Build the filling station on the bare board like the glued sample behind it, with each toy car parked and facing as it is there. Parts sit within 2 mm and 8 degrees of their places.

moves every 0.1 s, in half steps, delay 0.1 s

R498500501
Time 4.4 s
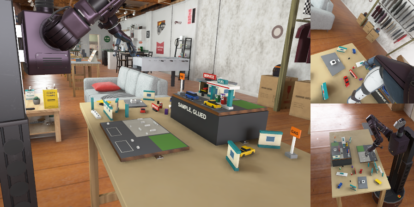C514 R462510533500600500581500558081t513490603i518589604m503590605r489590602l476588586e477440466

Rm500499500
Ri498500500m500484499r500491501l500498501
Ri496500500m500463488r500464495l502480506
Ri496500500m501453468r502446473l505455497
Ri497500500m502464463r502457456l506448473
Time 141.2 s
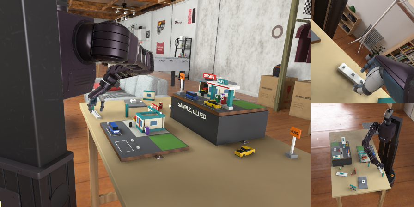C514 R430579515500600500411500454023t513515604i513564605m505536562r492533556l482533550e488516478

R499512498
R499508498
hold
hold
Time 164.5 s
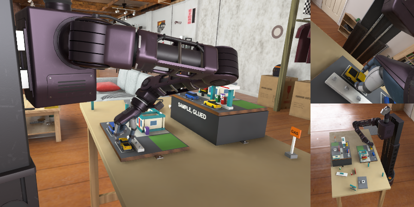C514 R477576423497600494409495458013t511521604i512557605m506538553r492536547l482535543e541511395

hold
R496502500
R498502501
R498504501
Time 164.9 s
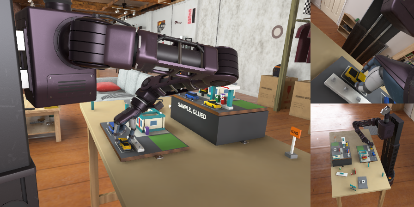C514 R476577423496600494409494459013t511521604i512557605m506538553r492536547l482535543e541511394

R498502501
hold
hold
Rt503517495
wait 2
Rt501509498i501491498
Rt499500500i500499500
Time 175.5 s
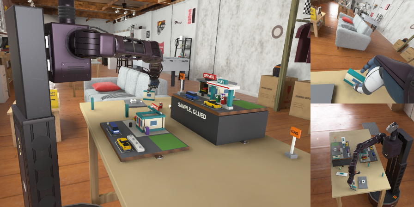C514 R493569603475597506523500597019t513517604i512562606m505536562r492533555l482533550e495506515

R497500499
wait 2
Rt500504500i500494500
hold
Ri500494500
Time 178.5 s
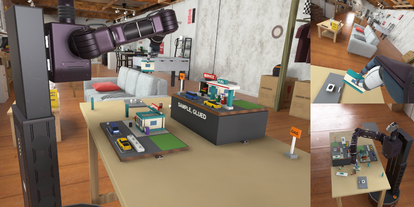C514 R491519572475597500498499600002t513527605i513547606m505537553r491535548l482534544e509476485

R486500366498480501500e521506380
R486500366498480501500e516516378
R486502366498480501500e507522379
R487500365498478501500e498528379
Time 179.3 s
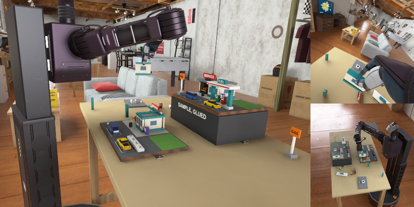C514 R487519520476597494472499596002t513528604i513548606m505537553r492535547l482535543e512482438

R489536372498480501500
R490564390498482501500
R493594419498486501500
R494618453
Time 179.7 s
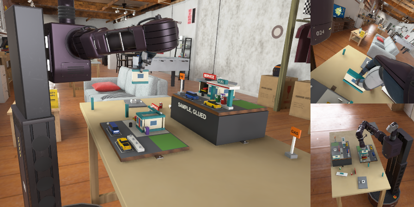C514 R485527496477597491461499592002t513528604i513548606m505537553r492535547l482535543e503492417

R496626481
R498620497
R498604501
R500578500
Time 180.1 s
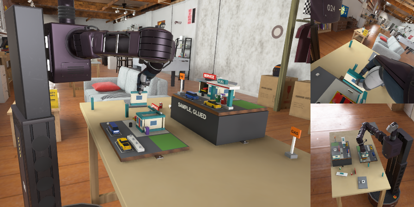C514 R484551492476597490459499591002t513528604i513548606m505537553r492535547l482535543e500499412

R498550501
R498528501
R499514503e505496504
R499508503
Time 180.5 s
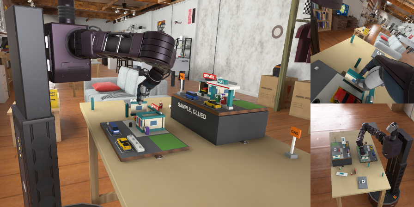C514 R484560492476597490459500591002t513528604i513548606m505537553r492535547l482535543e501502413

R499504503
R498504501
hold
hold
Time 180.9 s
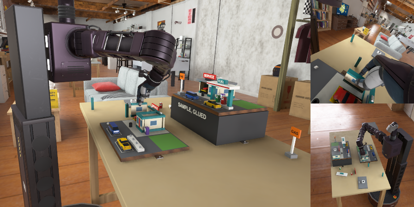C514 R484561492477597490459500591002t513528604i513548606m505537553r492535547l482535543e501501414

R498500501
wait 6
R499500503t500511496r500501500l500501500
hold
hold
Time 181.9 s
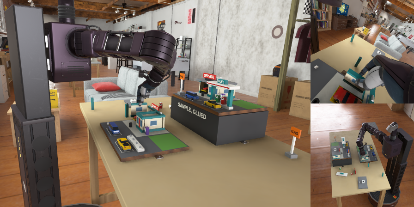C514 R484561492477597490459500591002t513528604i513548606m505537553r492536547l482535543e501501414

R498500504
hold
hold
R499500503494500497500
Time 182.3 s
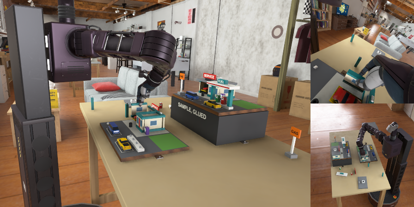C514 R484562492477597490459500591002t512528604i513547606m505537553r492536547l482536543e502501414

R499500505482502489500
R498500508474502483500
R499500510473504481500
R499500510473504481500
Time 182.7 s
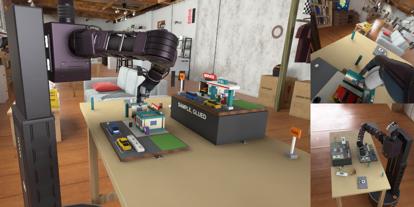C514 R484562493482597481460510591002t512528604i513547606m505537553r492536547l482536543e504500418

R499500510470504480500
R499500510470504480500e529480559
R499500510472504479500e527478563
R500502509478502482500
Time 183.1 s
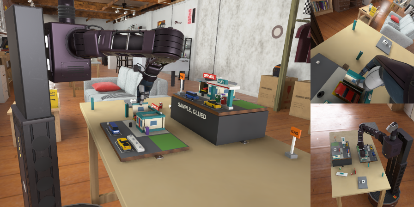C514 R485562494493593463465532588002t512528604i513547606m505537553r492536547l482536543e510498428

R500506504
R498510501495500499500
R497510499
R497512499
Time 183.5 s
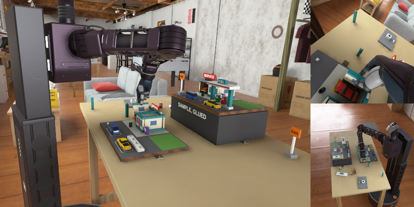C514 R485563495500589454469543584002t512528604i513547606m505537553r492536547l482536543e513496435

R498500501500500500500
R499496498
R500498496t502511497
hold
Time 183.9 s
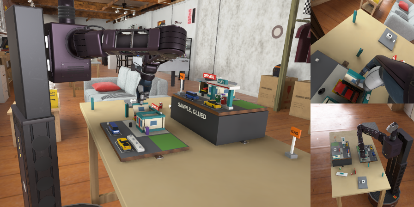C514 R485563495499589454469544584002t512528604i513547606m505537553r492536547l482536543e513496435

hold
hold
R494496497505500501500
R493492495512500505500
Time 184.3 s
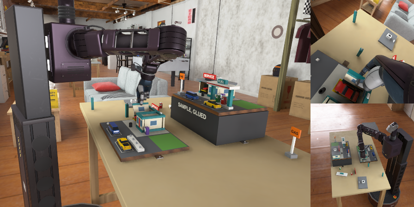C514 R485563495499589454469544584002t512528604i513547606m505537553r492536547l482536543e513496435

R493492492522500510500
R496496493529500514500
R496498493532500516500
R497500495531500514500
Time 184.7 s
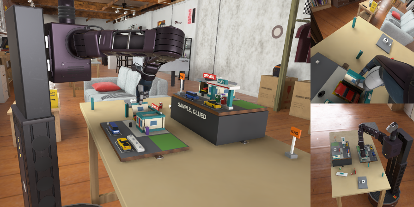C514 R484562494494594465467531589002t513528604i513547606m505537553r492536547l482536543e509498426

R498500497531500514500
R500500496530500513500
R500498496525500511500
R499498498518500508500
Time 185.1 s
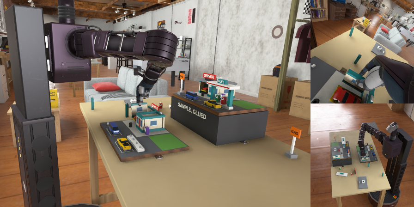C514 R484562493485598485465508593002t513528604i513547606m505537553r492536547l482536543e502501415

R498500501
R498500501504500502500
hold
hold
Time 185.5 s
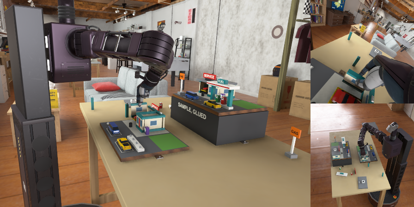C514 R484562493481598494464499593002t513528604i513547606m505537553r492536547l482536543e500502412

hold
R501502502
R505502504501498502500
R510504506500498504500
